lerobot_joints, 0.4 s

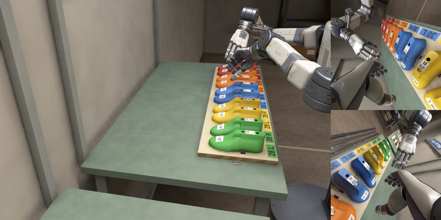R joints 76 42 -54 117 87 -77 -27, 491 -75 174, 38 -1 -93, -2 100 -2, 72, tips 15 3 124, 21 90 126, 4 91 126, -13 91 122, -28 93 108. L joints 96 60 -82 131 75 -50 -23, 488 112 174, 65 2 -76, -3 100 0, 70, tips 15 -4 124, 21 -89 125, 4 -90 125, -12 -90 122, -27 -92 108. Torso joints 632. Base. Camera 502 1271 585, 21 -87 -45, -98 -22 -2
{"right_j1.pos": 75.6, "right_j2.pos": 41.8, "right_j3.pos": -53.9, "right_j4.pos": 117.0, "right_j5.pos": 86.5, "right_j6.pos": -77.2, "right_j7.pos": -27.3, "right_grip.pos": 75, "right_thumb_x.pos": 15.0, "right_thumb_y.pos": 3.0, "right_thumb_z.pos": 124.3, "right_index_x.pos": 21.2, "right_index_y.pos": 90.1, "right_index_z.pos": 125.5, "right_middle_x.pos": 3.9, "right_middle_y.pos": 90.8, "right_middle_z.pos": 125.6, "right_ring_x.pos": -12.7, "right_ring_y.pos": 90.7, "right_ring_z.pos": 121.5, "right_little_x.pos": -27.9, "right_little_y.pos": 92.7, "right_little_z.pos": 108.0, "left_j1.pos": 96.0, "left_j2.pos": 60.0, "left_j3.pos": -82.4, "left_j4.pos": 131.4, "left_j5.pos": 75.5, "left_j6.pos": -50.5, "left_j7.pos": -22.5, "left_grip.pos": 73, "left_thumb_x.pos": 14.9, "left_thumb_y.pos": -4.2, "left_thumb_z.pos": 124.5, "left_index_x.pos": 21.3, "left_index_y.pos": -89.4, "left_index_z.pos": 125.5, "left_middle_x.pos": 4.1, "left_middle_y.pos": -89.9, "left_middle_z.pos": 125.2, "left_ring_x.pos": -12.3, "left_ring_y.pos": -89.9, "left_ring_z.pos": 122.0, "left_little_x.pos": -27.5, "left_little_y.pos": -91.5, "left_little_z.pos": 108.4, "t1.pos": 631.5, "forward.pos": 0.0, "left.pos": 0.0, "turn_left.pos": 0.0}

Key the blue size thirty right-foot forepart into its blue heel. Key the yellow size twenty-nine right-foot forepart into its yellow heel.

{"done": true}
